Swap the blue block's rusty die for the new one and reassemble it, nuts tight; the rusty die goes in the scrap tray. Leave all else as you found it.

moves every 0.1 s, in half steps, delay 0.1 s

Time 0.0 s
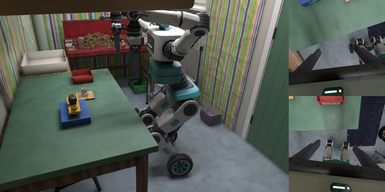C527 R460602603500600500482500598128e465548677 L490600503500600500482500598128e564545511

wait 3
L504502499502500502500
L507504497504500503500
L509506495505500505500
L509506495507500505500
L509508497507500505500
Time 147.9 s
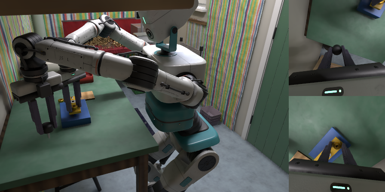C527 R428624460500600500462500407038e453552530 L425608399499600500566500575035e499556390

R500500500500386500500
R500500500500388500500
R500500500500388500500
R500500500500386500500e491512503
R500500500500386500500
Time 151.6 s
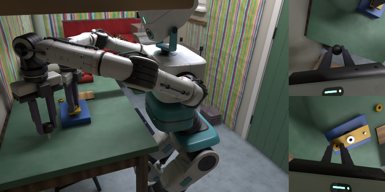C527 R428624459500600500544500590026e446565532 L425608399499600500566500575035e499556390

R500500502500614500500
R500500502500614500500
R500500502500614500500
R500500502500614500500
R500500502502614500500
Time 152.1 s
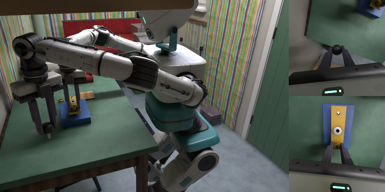C527 R428624459500600499600500504026e447562532 L425608399499600500566500575035e499556390

R500500502502614500500e513478496
R502500502500614500500
R502500502500614500500
R502500502500614500500
R502500502500614500500
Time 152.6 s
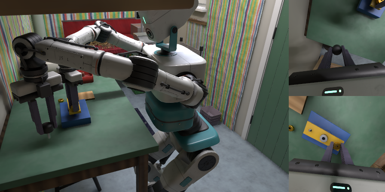C527 R428624459500600500550500413026e450557532 L425608399499600500566500575035e499556390

R502500502500612500500e515478492
R502500500500612500500
R502500500500614500500
R502500500500614500500
R502500502500614500500
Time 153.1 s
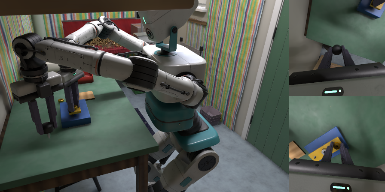C527 R428624460500600500447500415026e454551530 L425608399499600500566500575035e499556390

R502500502500614500500
R502500500500588500500e518482489
R500500500500542500500
hold
hold
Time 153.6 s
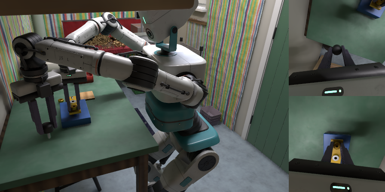C527 R428625460500600500404500473026e457548528 L425608399499600500566500575035e499556390

R500500500500500500518
hold
hold
hold
hold
R502494500
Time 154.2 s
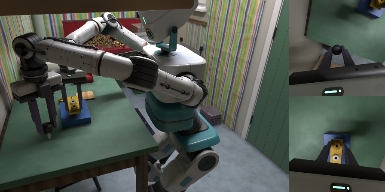C527 R428625460500600500404500473044e457548528 L425608399499600500566500575035e499556390

R502488500
R500478500
R497472504500492500500
R489472519500452500500
R476474535500412500500
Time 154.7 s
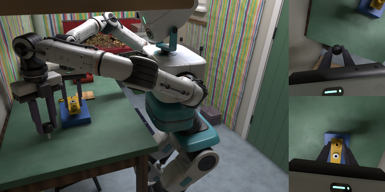C527 R428619460500600500406499465044e457547530 L425608399499600500566500575035e499556390

R461480557502394500500
R448488573502392500500
R445496580500390498500
R445502580500390500500e476520563
R445510580500390500500e479522559
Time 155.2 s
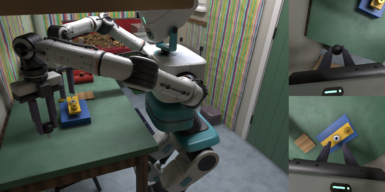C527 R414616480500600500489500401044e450552546 L425608399499600500566500575035e499556390

R445518579500390500500
R446530577500390500500
R450540573502390502500
R461548559500390502500
R471554542500390500500
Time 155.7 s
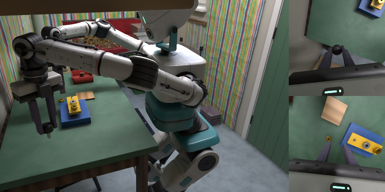C527 R401623499500600500574500433044e444562561 L425608399499600500566500575035e499556390

R482550526502390500500e489532519
R492540511500398500500e493522509
R498522502500436500500
hold
hold
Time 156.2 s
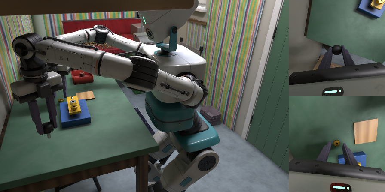C527 R397634504500600500600500507044e442568564 L425608399499600500566500575035e499556390

hold
R502518502
R502536502
R500534502
R500522502
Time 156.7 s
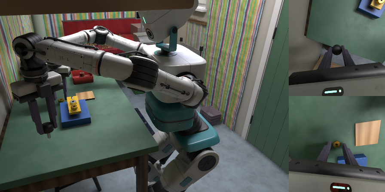C527 R397639504500600500600500506044e441570565 L425608399499600500566500575035e499556390

hold
R500502500
hold
hold
R500500500500500500471
hold
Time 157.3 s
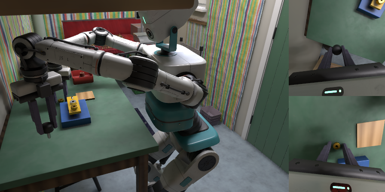C527 R397640504500600500600500506044e441571565 L425608399499600500566500575035e499556390

hold
hold
hold
R500490500
R502480500500492500500
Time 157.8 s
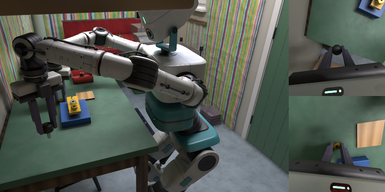C527 R397640504500600500600500506027e441571565 L425608399499600500566500575035e499556390

R502468498500454500500
R505458497500416500500
R512444488500400500500
R523436479500396500500
R537440467500396500500e507476483
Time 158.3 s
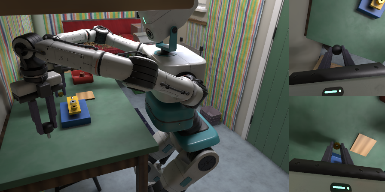C527 R400627501500600500570500571027e442568563 L425608399499600500566500575035e499556390

R547450459500396500500e505478479
R554464452500396500500e504486476
R558478450500396498500e500494474
R552492453500396498500e498502475
R542502464500396500500e495508481
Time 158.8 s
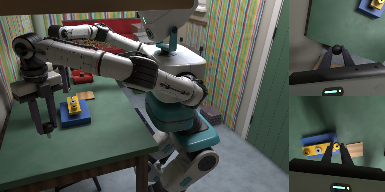C527 R416619488500600500468500595027e443564557 L425608399499600500566500575035e499556390

R526510478500396500500e494514489
R514514488500402500500e495514495
R507510495500440500500e496512497
R502504498500480500500e498506500
hold
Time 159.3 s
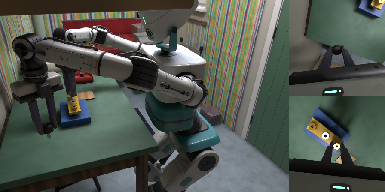C527 R419621485500600500422500563027e441567555 L425608399499600500566500575035e499556390

hold
R498506500
R498514500
R500512500
R500508502
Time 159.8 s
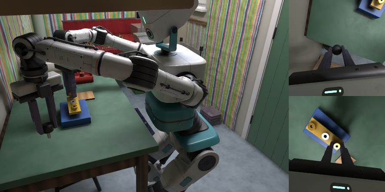C527 R418623485500600500422500563027e441568556 L425608399499600500566500575035e499556390

hold
hold
R500500500500548500500
R500502500500596500500
R500502500500610500500
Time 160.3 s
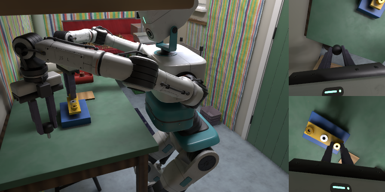C527 R418623485500600500449500586026e441568556 L425608399499600500566500575035e499556390

R500502500500612500500e508482501
R500502500500612500500
R500502500500612500500
R500502500500614500500
R500500500500614500500e508480499
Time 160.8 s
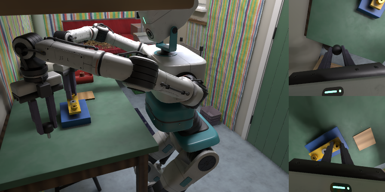C527 R418623485500600500551500586026e443564556 L425608399499600500566500575035e499556390

R500500500500612500500
R500500500500612500500
R500502500500612500500e510480498
R500502500500612500500
R500502500500612500500
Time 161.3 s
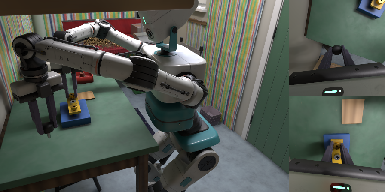C527 R418623485500600500600500496026e446558555 L425608399499600500566500575035e499556390

R500502500500614500500
R500502500500614500500e513476494
R500502500500612500500
R500502500500612500500
R500502500500612500500
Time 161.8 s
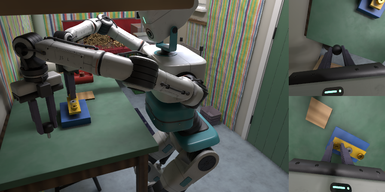C527 R418623485500600500544500410026e449552554 L425608399499600500566500575035e499556390

R500502500500612500500e518474489
R500502500500612500500
R500502500500614500500
R500502502500614500500
R500500502500612500500e511486492
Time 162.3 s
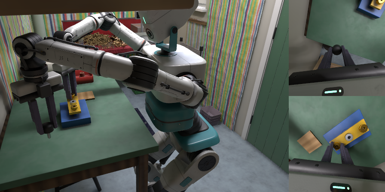C527 R418623485500600500442500419026e454546551 L425608399499600500566500575035e499556390

R500502502500612500500
R500502500500612500500
R500502500502604500500
R500500502500566500500
hold
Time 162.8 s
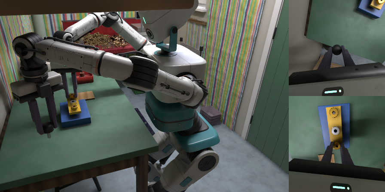C527 R418623485500600500400500497026e458542548 L425608399499600500566500575035e499556390

hold
hold
R500502502502500500512
hold
hold
hold
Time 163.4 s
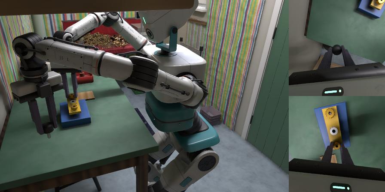C527 R418623485500600500400500498026e458542548 L425608399499600500566500575035e499556390

hold
R500498498
R500498498500474500500
R500500498500430500500
R500500500500400500500
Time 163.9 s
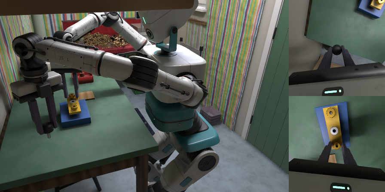C527 R418624485500600500401500483038e456543549 L425608399499600500566500575035e499556390

R500500502500390500500
R500500502500390500500
R500500500500390500500
R500500500500390500500
R500500500500390500500
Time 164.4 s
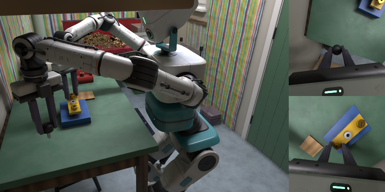C527 R418624485500600500465500406038e450550553 L425608399499600500566500575035e499556390

R500500500500390500500
R500500500500390500500e487518506
R500500500500390500500
R502500500500390500500
R500500500500390500500
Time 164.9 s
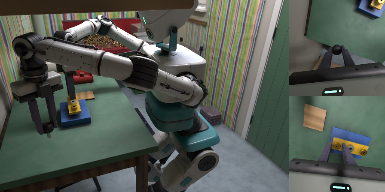C527 R418624485500600500564500423038e447556555 L425608399499600500566500575035e499556390

R500500500500388500500
R500500500500390500500e492516501
R500500500500390500500
R500500500500390500500
R500500500500390500500
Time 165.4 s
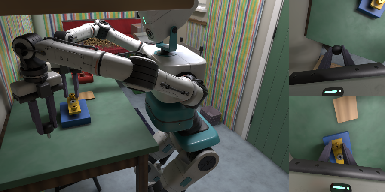C527 R418623485500600500598500518038e444562556 L425608399499600500566500575035e499556390

R500500500500390500500e494514501
R500500500502390500500
R500500500502390500500
R500500498500388500500
R502500500500388500500
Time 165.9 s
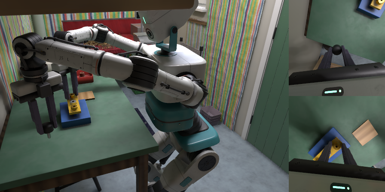C527 R418624485500600500534500594038e442567556 L425608399499600500566500575035e499556390

R502500500500390500500e496508499
R500500500500390500500
R500498500500390500500
R500500500500416500500
R500500500500460500500
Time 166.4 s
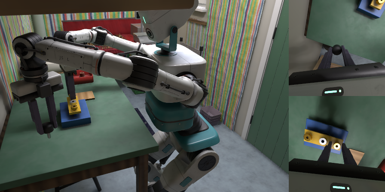C527 R418623485500600499437501577038e441570556 L425608399499600500566500575035e499556390

hold
R500500500
R500500500502500500500
hold
R500500500500500500500
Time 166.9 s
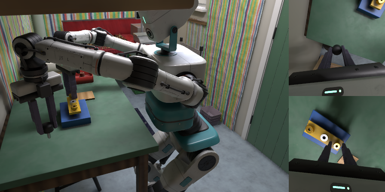C527 R418623485500600500429500570038e440570556 L425608399499600500566500575035e499556390

R500500500500500500477
hold
hold
hold
hold
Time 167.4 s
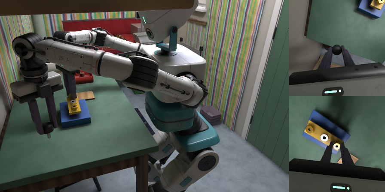C527 R418623485500600500429500570027e440570555 L425608399499600500566500575035e499556390

hold
R500500502500526500500
R500500502500572500500
R500500502500602500500e506484503
R500498500500612500500
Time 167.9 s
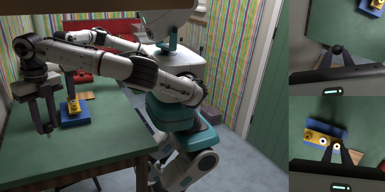C527 R418623485500600500468500595027e441568556 L425608399499600500566500575035e499556390

R500498500500612500500
R500498500500612502500
R500498502500614502500e508480501
R500498502500614500500
R500498500500612500500
